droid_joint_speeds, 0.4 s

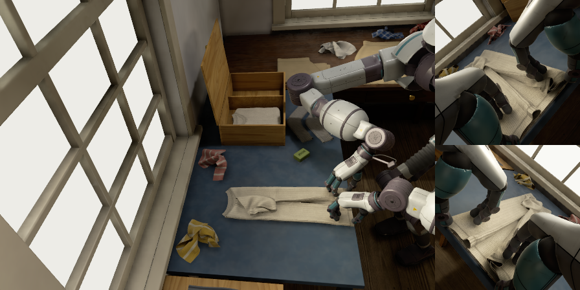R joints 110 21 -92 130 37 -106 104, 557 94 24, 6 0 -100, 100 -4 6, 40, tips 21 28 153, 30 88 154, 6 88 154. L joints 98 74 -75 130 66 -47 18, 609 216 25, 5 -4 -100, -73 68 -7, 40, tips 22 -28 153, 29 -88 154, 6 -89 155. Torso joints 312. Base. Camera 1153 883 1156, -12 -73 -67, -96 26 -11

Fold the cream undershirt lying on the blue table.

[-0.01, 0.00, -0.01, 0.00, -0.01, 0.00, 0.00, 0.66, 0.000, 0.000, 0.000, 0.000, 0.000, 0.000, 0.000, 0.000, 0.000, -0.01, 0.00, 0.00, 0.00, -0.01, 0.01, 0.00, 0.66, -0.003, 0.003, 0.002, 0.000, 0.000, 0.000, 0.000, 0.000, 0.000, 0.000, 0.000, 0.000, 0.000]
